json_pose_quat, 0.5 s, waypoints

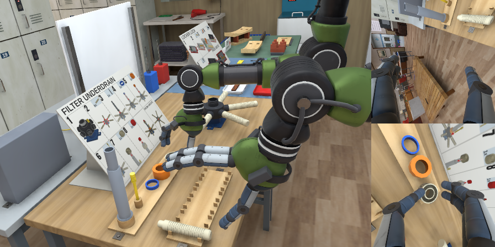R 531 -172 82, 58 -1 -81, 74 -40 54, 32, tips 0 -25 146, 12 24 147, -12 24 147. L 356 224 246, 83 1 -56, -56 0 -83, 126, tips 0 75 145, 12 -74 147, -12 -74 147. Base. Camera 257 630 590, 24 -86 -45, -97 -22 -10
{"right": {"position": [0.531, -0.172, 0.082], "rotation": [0.170, 0.798, 0.519, 0.254], "gripper": 0.032, "thumb": [0.000, -0.025, 0.146], "index": [0.012, 0.024, 0.147], "middle": [-0.012, 0.024, 0.147]}, "left": {"position": [0.356, 0.224, 0.246], "rotation": [0.334, -0.626, 0.623, -0.330], "gripper": 0.126, "thumb": [0.000, 0.075, 0.145], "index": [0.012, -0.074, 0.147], "middle": [-0.012, -0.074, 0.147]}, "base": [0.000, 0.000, 0.000]}

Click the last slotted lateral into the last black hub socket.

{"right": {"position": [0.485, -0.042, 0.082], "rotation": [0.157, 0.517, 0.807, 0.239], "gripper": 0.031, "thumb": [0.000, -0.025, 0.145], "index": [0.012, 0.023, 0.147]}}
